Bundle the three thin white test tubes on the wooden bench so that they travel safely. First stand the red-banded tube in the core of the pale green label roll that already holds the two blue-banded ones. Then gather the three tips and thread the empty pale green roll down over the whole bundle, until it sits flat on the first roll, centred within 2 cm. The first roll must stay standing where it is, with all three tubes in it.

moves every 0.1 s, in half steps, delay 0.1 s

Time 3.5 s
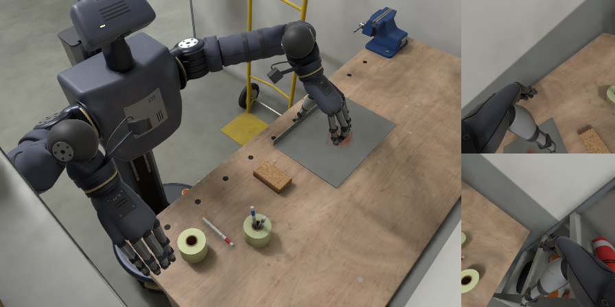C551 R457652321500600500571500429096t515488623i521606624m504606625r487607622l472604602e371644325 L551666402500600500429500571096t515512623i521394624m504394625r487393622l472396602e548656489

hold
R500496500 L500496500
R500484500e500484500 L500484500e500484500
R500470500e500468500 L500470500e500468500
R499458501e500458500 L499458501e500458500
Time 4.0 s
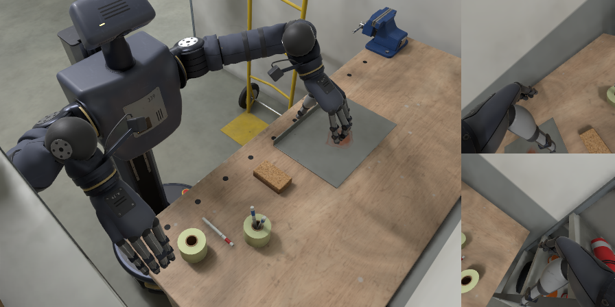C551 R457649321500600500571500429096t515488623i521606624m504606625r487607622l472604602e371641325 L551663401500600500429500571096t515512623i521394624m504394625r487393622l472396602e548653489

R499448501e503454500 L499448501e500454497
R500444500e504452501 L500446500e500452497
R500454500e501456501 L500454500e500456497
R500462500e500460500 L500460500e500460500
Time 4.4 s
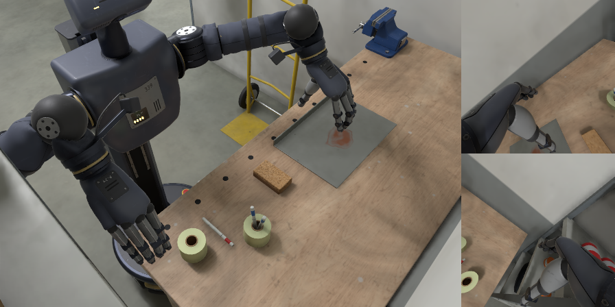C551 R457639321500600500571500429096t515488623i521606624m504606625r487607622l472604602e372633325 L551653402500600500429500571096t515512623i521394624m504394625r487393622l472396602e548645488

R500462500e499460499 L500460500e500460500
R500456500e500458500 L500456500e500456500
R499460501e500460500 L500460500e500460500
R499460501e500460500 L500460500e500460500
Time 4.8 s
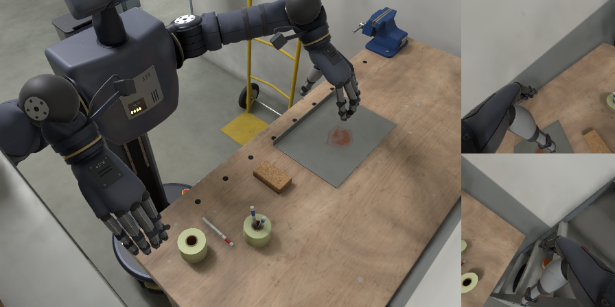C551 R457630321500600500571500429096t515488623i521606624m504606625r487607622l472604602e372624325 L551644401500600500429500571096t515512623i521394624m504394625r487393622l472396602e548636488

R500460500e500460500 L500462500e500460500
R500468500e497462500 L500468500e500464503
R500482500e496474499 L499482501e500474506
hold
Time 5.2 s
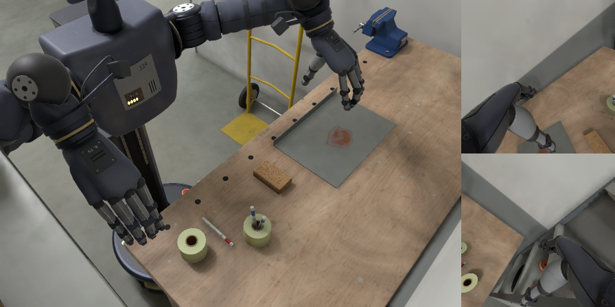C551 R457622321500600500571500429096t515488623i521606624m504606625r487607622l472604602e371614325 L551636402500600500429500571096t515512623i521394624m504394625r487393622l472396602e548626489

hold
hold
hold
L500498500
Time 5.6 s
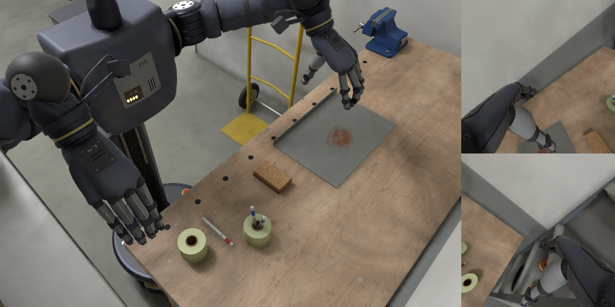C551 R457622321500600500571500429096t515488623i521606624m504606625r487607622l472604602e371614325 L551637401500600500429500571096t515512623i521394624m504394625r487393622l472396602e548626489

Re505506497
Re515518492
Re525530487
Re528532487
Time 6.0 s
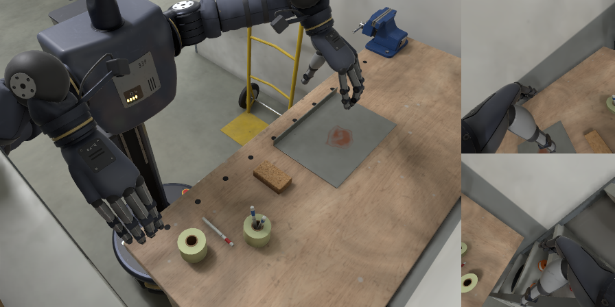C551 R457622321500600500571500429096t515488623i521606624m504606625r487607622l472604602e374618323 L551636402500600500429500571096t515512623i521394624m504394625r487393622l472396602e548626489

Re532532488
Re532536488
Re536538490
Re536534492
